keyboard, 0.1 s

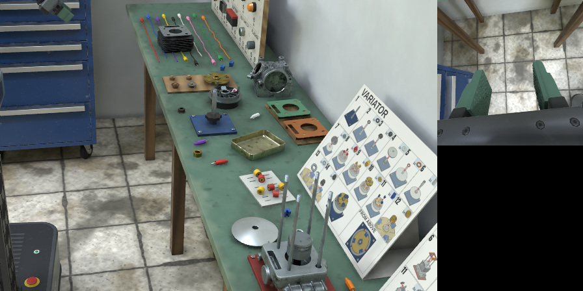R -516 830 2351, 69 68 23, 32 0 -95, 56. Base. Camera 946, 3 50 87, 100 -6 0

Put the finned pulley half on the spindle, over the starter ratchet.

B -31 -1 2.9
